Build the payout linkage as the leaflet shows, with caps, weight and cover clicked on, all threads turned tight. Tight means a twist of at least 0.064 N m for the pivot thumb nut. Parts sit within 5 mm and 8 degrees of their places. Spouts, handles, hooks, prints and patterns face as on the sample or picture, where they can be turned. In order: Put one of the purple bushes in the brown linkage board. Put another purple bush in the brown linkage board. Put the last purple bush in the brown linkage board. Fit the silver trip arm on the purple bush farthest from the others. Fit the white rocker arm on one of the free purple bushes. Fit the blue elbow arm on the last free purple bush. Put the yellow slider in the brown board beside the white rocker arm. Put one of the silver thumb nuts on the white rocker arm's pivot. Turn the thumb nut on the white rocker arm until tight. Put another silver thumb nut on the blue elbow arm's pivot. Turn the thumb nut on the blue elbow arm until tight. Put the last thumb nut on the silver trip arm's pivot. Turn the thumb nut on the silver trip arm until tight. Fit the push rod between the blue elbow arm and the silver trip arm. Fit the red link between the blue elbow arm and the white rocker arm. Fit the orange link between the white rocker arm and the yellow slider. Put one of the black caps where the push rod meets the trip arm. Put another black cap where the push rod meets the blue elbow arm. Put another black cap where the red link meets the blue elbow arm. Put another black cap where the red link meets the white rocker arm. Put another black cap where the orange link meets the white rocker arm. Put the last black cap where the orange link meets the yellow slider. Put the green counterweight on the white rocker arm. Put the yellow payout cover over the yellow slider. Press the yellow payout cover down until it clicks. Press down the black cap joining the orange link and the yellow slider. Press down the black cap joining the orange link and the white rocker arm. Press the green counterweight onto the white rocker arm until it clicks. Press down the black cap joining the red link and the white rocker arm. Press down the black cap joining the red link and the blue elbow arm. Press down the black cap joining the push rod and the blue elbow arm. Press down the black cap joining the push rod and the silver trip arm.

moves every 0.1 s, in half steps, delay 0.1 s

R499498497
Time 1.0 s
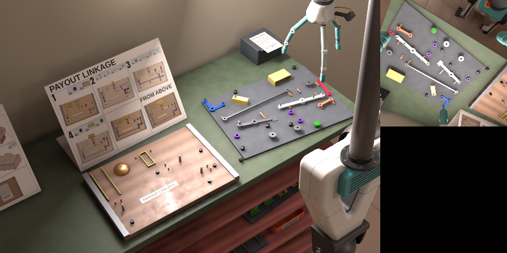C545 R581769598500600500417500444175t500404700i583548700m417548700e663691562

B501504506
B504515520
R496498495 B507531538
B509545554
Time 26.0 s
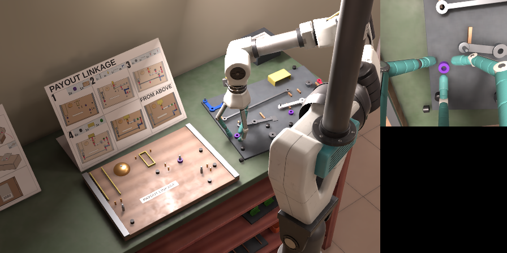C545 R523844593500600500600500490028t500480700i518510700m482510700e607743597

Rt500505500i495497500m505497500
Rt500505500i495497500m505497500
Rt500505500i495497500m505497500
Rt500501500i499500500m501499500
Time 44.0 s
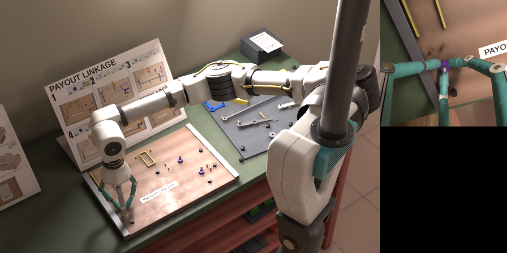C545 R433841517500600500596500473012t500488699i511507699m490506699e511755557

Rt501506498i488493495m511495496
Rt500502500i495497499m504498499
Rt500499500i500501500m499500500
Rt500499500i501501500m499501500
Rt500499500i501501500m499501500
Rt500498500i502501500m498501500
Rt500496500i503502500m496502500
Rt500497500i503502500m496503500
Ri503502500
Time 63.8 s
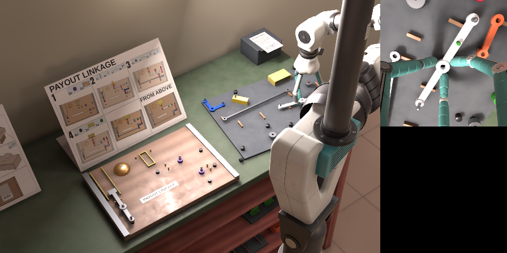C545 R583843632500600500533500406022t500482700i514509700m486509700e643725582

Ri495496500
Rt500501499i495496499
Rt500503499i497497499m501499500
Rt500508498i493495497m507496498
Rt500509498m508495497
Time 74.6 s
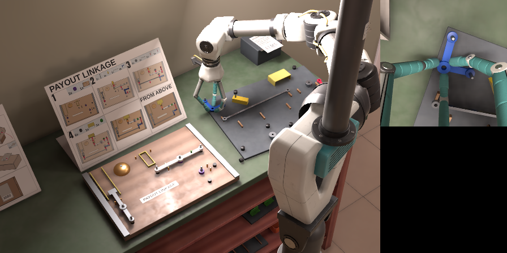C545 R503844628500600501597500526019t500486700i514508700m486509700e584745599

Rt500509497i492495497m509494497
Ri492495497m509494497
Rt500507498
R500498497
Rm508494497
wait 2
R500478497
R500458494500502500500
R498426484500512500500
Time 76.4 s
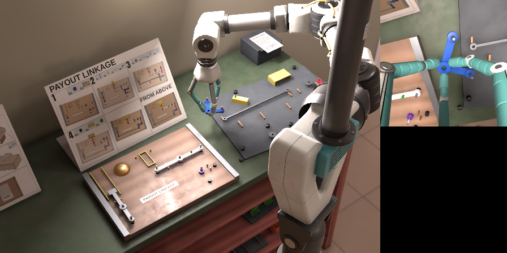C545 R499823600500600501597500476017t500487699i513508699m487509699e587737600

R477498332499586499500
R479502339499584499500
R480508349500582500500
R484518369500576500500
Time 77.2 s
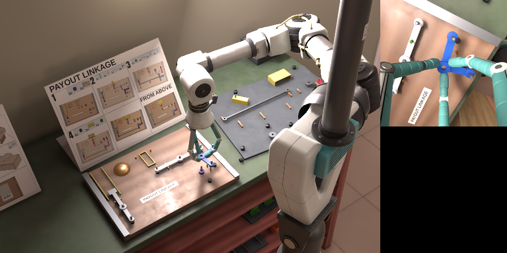C545 R493827554500600500543500410017t500487699i513508699m487509699e569747597

R501514490500516500500i493494498
hold
hold
R501498499
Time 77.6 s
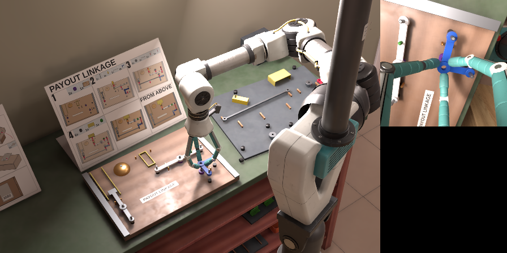C545 R492831552501600500530500405017t500487699i513507700m487509699e568749596

hold
Rt500505499i495497498m506495498
hold
R501498499
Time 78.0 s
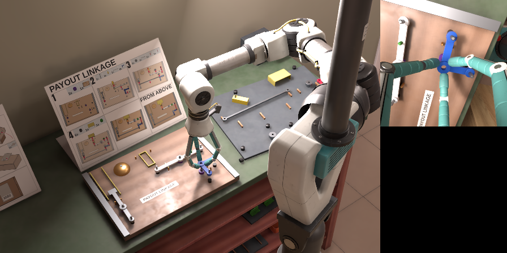C545 R492831552500600500530500405017t500486700i513507700m487509699e568749596

R501500499
hold
hold
hold
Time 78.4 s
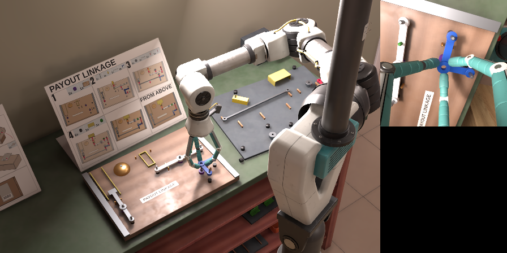C545 R493831552501600500530500405017t500486700i513507700m487508699e569749596

hold
R500500497501502496500
R497504497504502493500
R497508497
R498512496501500496500
R500512497
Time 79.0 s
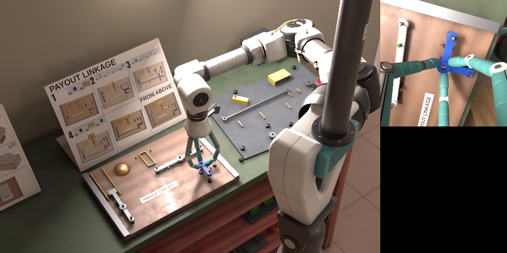C545 R493832552503600501529500404017t500486700i513507700m487508699e566749595

R501512499
R500512497
R500514497
R500514497
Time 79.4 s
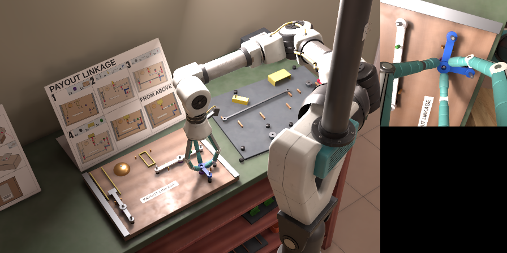C545 R493834552504600501529499404017t500486700i513507700m487508699e566751595

R500514497
R500512497
R500510497
hold
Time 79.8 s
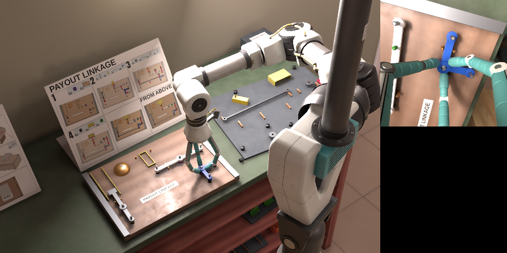C545 R493837552504600500529499404017t500486700i513507700m487508699e566752595

hold
hold
Rt500504498i496497498m505496498
Rt500502499i499499499m502498499
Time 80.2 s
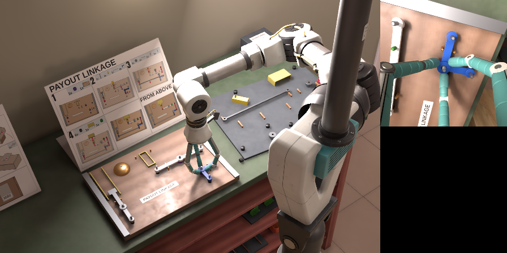C545 R492838552504600501529499404017t500486700i513507700m487508699e566752594

Rt500499500i501500500m499500500
Ri501501500m499501500
Rt500498500i501501500m498501500
Rt500498500i502501500m498501500
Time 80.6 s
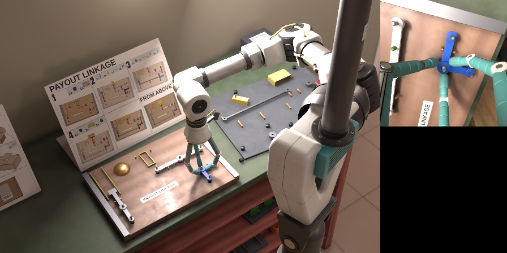C545 R493838552504600501529499404020t500485700i515508700m485510700e566752594

Rt500494500i504502500m496502500
Ri503502500m498501500
Rt500498500i501501500m499500500
hold
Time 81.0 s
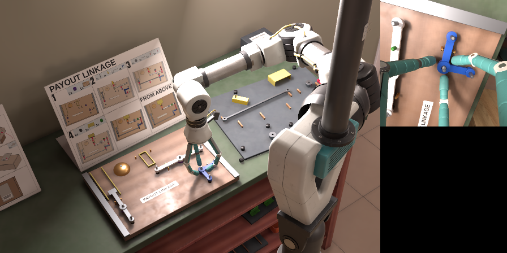C545 R493838552504600501529499404029t500479700i518510700m482511700e566752594

R500496497
R500480497
R501456499
R509432517
R521418539501502501500t500498500i501501500m499500500
R539428578501504501500i502501500m498501500
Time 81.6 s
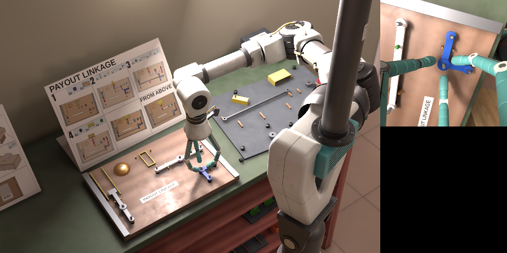C545 R493835552504600501529499404029t500480700i518510700m482511700e567750595

R554450612t500498500
R565472635500506500500
R571488647499506501500
R572494648499506501500e615466504
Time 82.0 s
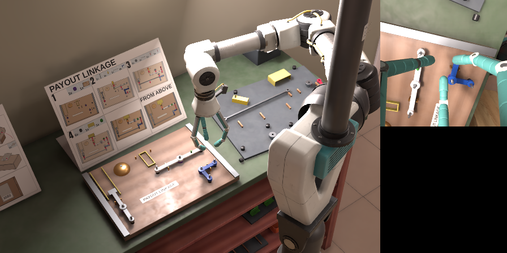C545 R500824569503600501527500404033t500477700i520511700m480512700e580743599

R572498648501506501500
R571498647501506501500
R571498647501506501500
R572498648501506501500
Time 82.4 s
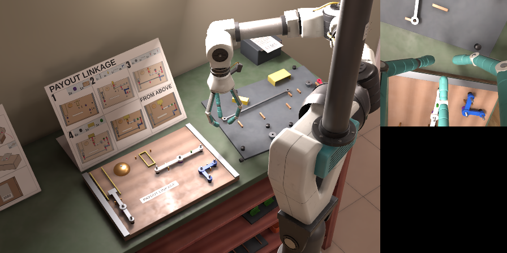C545 R512823593502600500524500403033t500477700i520511700m480512700e598738599

R573500646501506501500
R569508640501506501500
R563518631501506501500
R553532610501506501500
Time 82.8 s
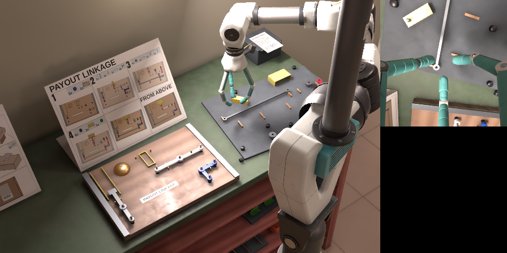C545 R522824615502600500521500402033t500477700i520511700m480512700e608736598

R542542587503506503500
R528546554
R516544529501504501500
R506530511
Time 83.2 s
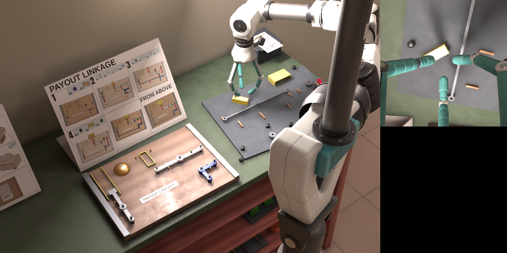C545 R531830634500600500517500401033t500477700i520511700m480512700e610737597

hold
hold
hold
hold
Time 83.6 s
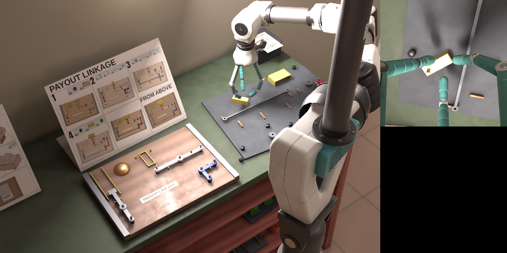C545 R532835636500600500516500401033t500477700i520511700m480512700e609739597

hold
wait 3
R500506494
R500518494
R500528494
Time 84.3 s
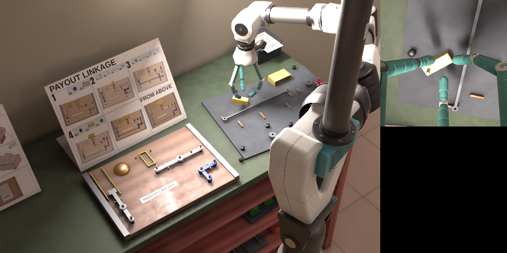C545 R532835636500600500516500401033t500477700i520511700m480512700e609739597

R500530497
R500526497
R500518497
R500508497501500501500
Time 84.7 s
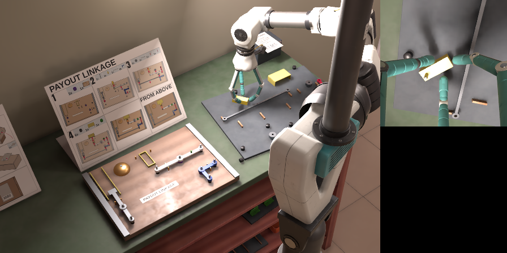C545 R532840636500600500516500401033t500477700i520511700m480512700e608741597

Re499496501
hold
Rt500504500i497498500m503498500
R500498497t500506500i495497500m504497500
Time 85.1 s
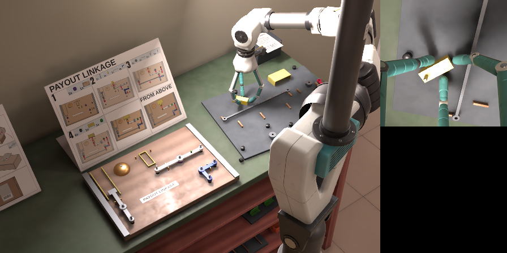C545 R532841636500600500516500401033t500477700i520511700m480512700e608740597

Rt500506500m504497500
Rt500506500i495497500m505498500
Rt500501500i495497500m501500500
Rt500505498i495497498m505497498
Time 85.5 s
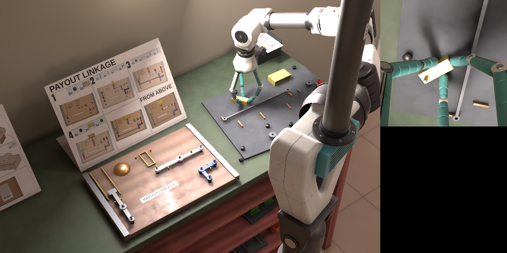C545 R532841636500600500516501401023t500483700i516509700m484509700e608740597

Rt500507497i493496497m508494497
Rm508494497
hold
hold
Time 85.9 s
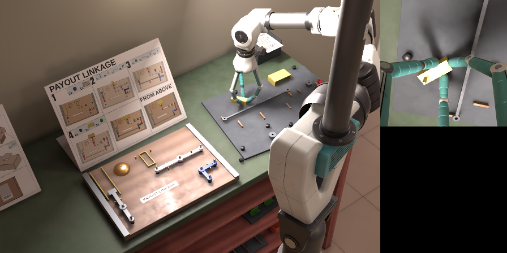C545 R532841636500600500516500401019t500485699i513508699m485509700e608740597

R500476497m508493497
R497454494500496500500
R485424486500484500500
R468410473500468500500
R435414447500448500500
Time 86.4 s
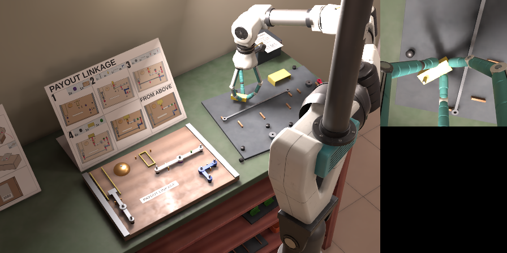C545 R531836636500600500518500402019t500485699i513508699m485509699e609739597

R403430425500434500500
R378456404500422500500
R366474398500414500500
R364488393500406500500
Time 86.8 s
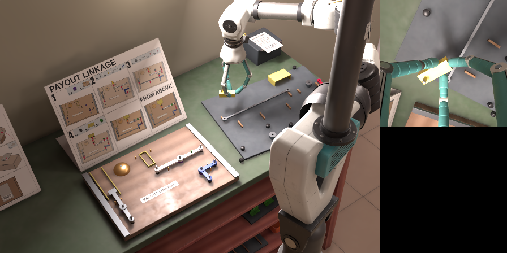C545 R518824626499600500550501413019t500485699i513508699m485509699e602737599

R364494393500400500500e386512505
R364498393500394500500e380510499
R364496393500392500500i496498498m507492496
R364498393500390500500
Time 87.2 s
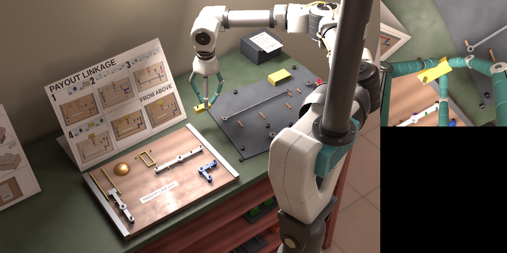C545 R495823609500600500588500453019t500485699i513508699m485509699e583739600

R364498393500390500500t500505499i497499499m506494498
R364498393500390503500i498499500m505495498
R365500395500392503500i499499500m506494498
R370508399500398503500
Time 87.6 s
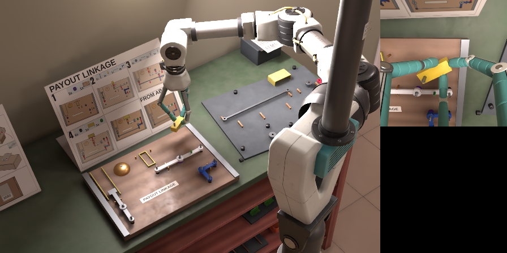C545 R473823592500600500599500513020t500484699i513508699m484508699e561740596

R378518404501404501500
R397532419501412501500
R420542436501420501500
R449546458499430501500
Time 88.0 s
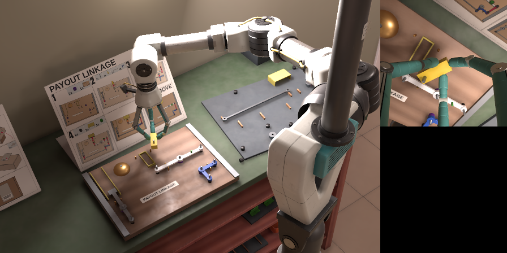C545 R452826576500600500577500564020t500484700i513508699m484508699e540742588

R472544477499444501500
R490530490499464501500
R498516496501482501500
hold
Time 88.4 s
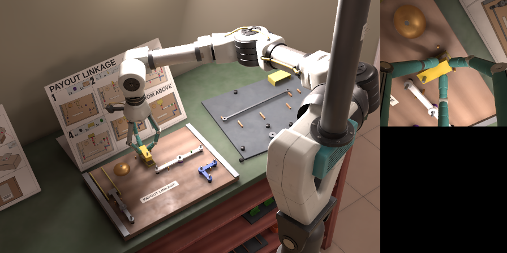C545 R445833571500600499552501585020t500484700i513508699m484508699e533745582

R500498494501498501500
hold
hold
R501498499499498501500
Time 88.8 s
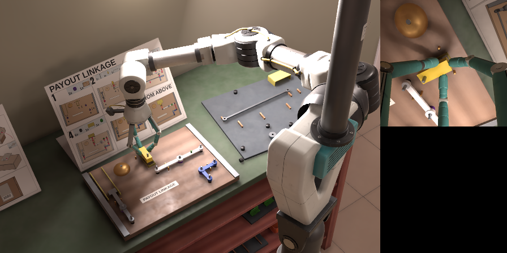C545 R445834571500600500548501588020t500484700i513508699m484508699e533746582

R504502498497492503500
R504506498497490503500
R504510498
R503512497
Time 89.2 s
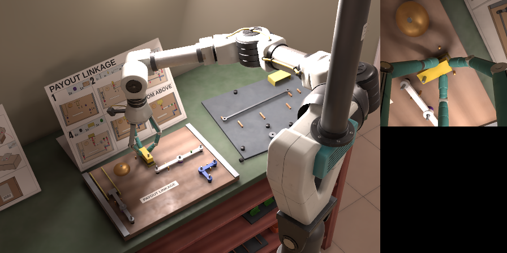C545 R445835571498600498544502590020t500484700i513508699m484508699e534746583

R501514496i499498499
R500514497
R500512497
hold
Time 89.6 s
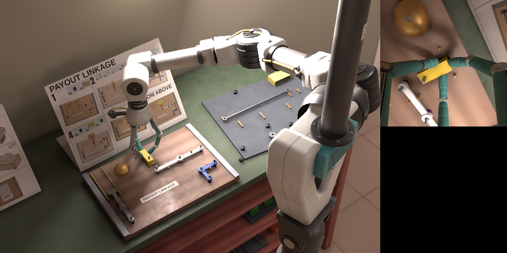C545 R445838571498600498543503590020t500484700i513508699m484508699e534747583

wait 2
Rm506495498
Rt500502499i500499500m502498499
Rt500499500i501500500m499500500
Rt500499500i501501500m499500500
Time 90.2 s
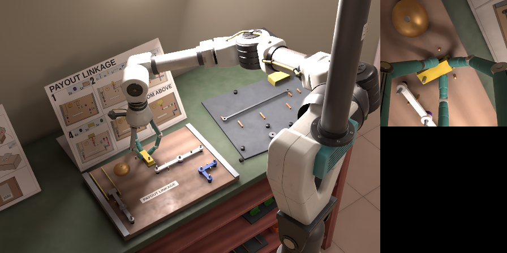C545 R445838571498600498543503590020t500484700i513508699m484509699e534748582

Rt500498500i502501500m499501500
Rt500498500i502502500m498501500
Rt500497500i502501500m497501500
Rt500497500i502501500m499501500
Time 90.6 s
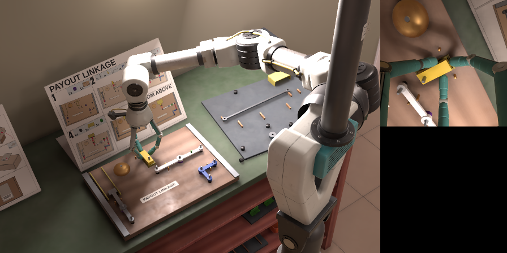C545 R445838571498600498543503590024t500482700i515509699m483510699e534748582

Ri502501500
R501480499m501500500
R503458497
R521432501i501500501
R547418506t500498500i502501501m499501500
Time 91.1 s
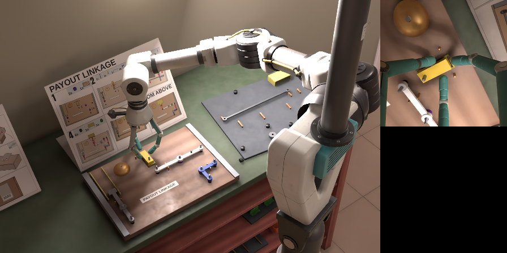C545 R445836571498600498543503590029t500479700i518510699m481511699e534747583

R587426513t500497500i503502500m498501500
R624446521t500498500i502501500m498501500
R652470525
R663484528500500497500
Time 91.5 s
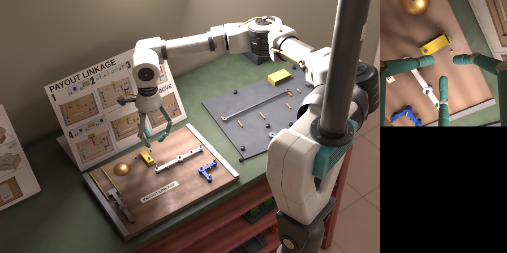C545 R457825573498600499543502590034t500476700i521512699m480512699e546741591

R668494526
R666498525
R665498527500500497500
R665498527
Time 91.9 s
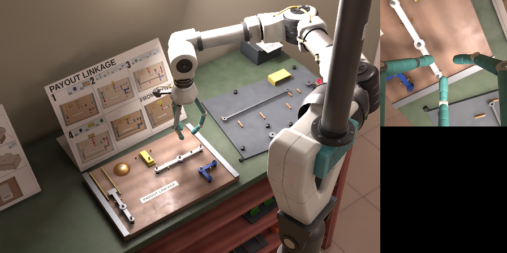C545 R484823578498600499543502590035t500476700i521512700m479512699e571739599

R665498527
R666498525500500497500
R666498525
R665502526501500496500
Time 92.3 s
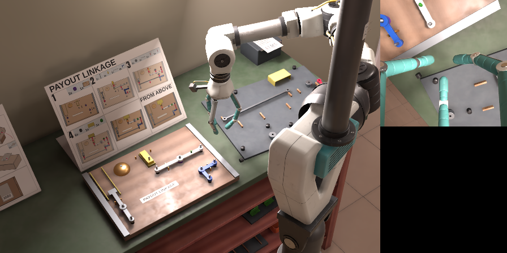C545 R511823583498600499543502590035t500476700i521512700m479512699e599736599

R658508525
R648520524
R625534519
R599546514501500499500
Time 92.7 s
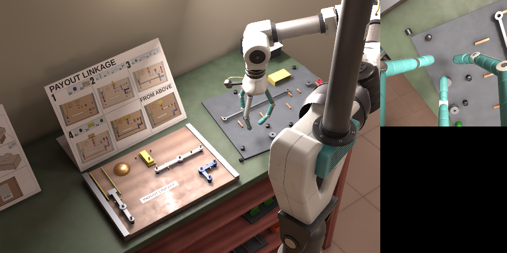C545 R538825588499600500543501590035t500476700i521512700m479512699e624731593

R567550508
R537548505
R517532502
hold
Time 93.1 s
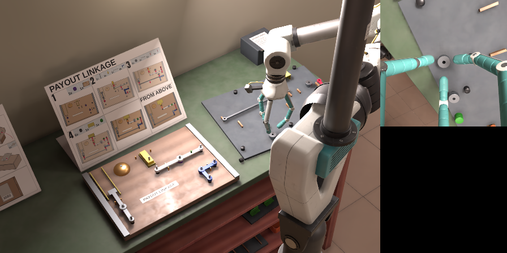C545 R552833590500600500543500590035t500476700i521512700m479512699e635729587

R501504496
hold
hold
hold
